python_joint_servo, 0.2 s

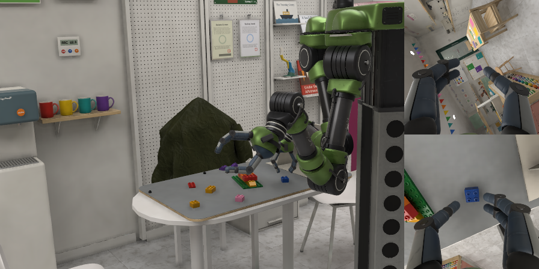R joints 75 -32 134 39 -93 106, 196 -382 803, -1 0 -100, -100 -8 1, 42, tips 0 -30 145, 12 29 146, -12 29 147. L joints 46 12 135 0 -107 -45, 491 551 1112, 91 28 -29, -39 38 -84, 43, tips 0 30 145, 12 -29 146, -12 -29 146. Torso joints 589. Base. Camera 512 1730 1422, 3 -98 -20, -100 -2 -4
right.servo_j([1.307, -0.562, 2.339, 0.681, -1.617, 1.845])
right.gripper.move(0.042)
right.move_thumb(0.000, -0.030, 0.145)
right.move_index(0.012, 0.029, 0.146)
right.move_middle(-0.012, 0.029, 0.147)
left.servo_j([0.800, 0.208, 2.354, 0.003, -1.861, -0.791])
left.gripper.move(0.043)
left.move_thumb(0.000, 0.030, 0.145)
left.move_index(0.012, -0.029, 0.146)
left.move_middle(-0.012, -0.029, 0.146)
torso.move(0.589)
base.move(0.000, 0.000, 0.000)

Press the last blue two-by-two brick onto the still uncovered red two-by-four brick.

right.servo_j([1.314, -0.566, 2.258, 0.681, -1.555, 1.787])
right.move_middle(-0.012, 0.029, 0.146)
left.move_thumb(0.000, 0.030, 0.146)
left.move_index(0.012, -0.030, 0.146)
left.move_middle(-0.012, -0.030, 0.146)
